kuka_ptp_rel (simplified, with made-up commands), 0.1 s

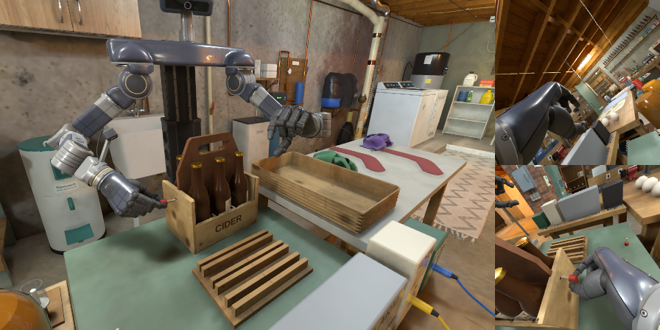R joints 97 50 -93 99 98 -53 12, 450 -245 135, 2 82 -58, 99 -7 -7, 3, tips 16 33 124, 16 58 125, 7 45 63, -11 43 56, -22 42 51. L joints 25 60 -58 65 137 -40 -89, 640 -36 317, 40 -77 -49, -10 49 -86, 20, tips 15 -23 125, 15 -72 125, 6 -44 74, -10 -40 66, -21 -39 59. Torso joints 591. Base. Camera 1034 -359 463, -78 51 -36, 53 85 3

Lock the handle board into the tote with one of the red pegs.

R: PTP_REL {A1 0.10, A2 -0.21, A3 -0.27, A4 0.20, A5 -0.33, A6 0.19, A7 0.14}
R: GRIP(0.0)
L: PTP_REL {A1 0.02, A2 0.00, A3 -0.01, A4 0.05, A5 -0.01, A6 0.02, A7 0.02}
L: GRIP(19.5)
